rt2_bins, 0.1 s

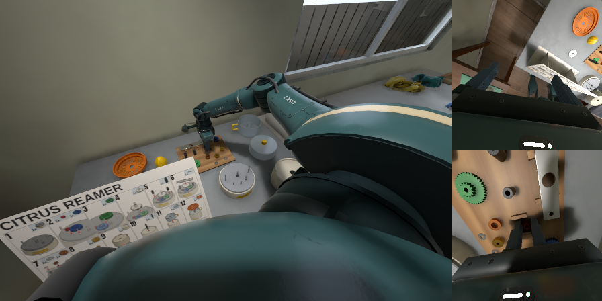R 547 -333 822, 0 2 -100, 96 -29 0, 19. L 505 314 1252, 0 0 -100, 0 -100 0, 110. Base. Head -42 48. Camera 88 -53 1383, 50 -45 -74, -67 -74 0

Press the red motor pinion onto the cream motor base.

0 128 128 128 128 128 128 255 128 128 128 128 128 128 0 128 128 128 128 128
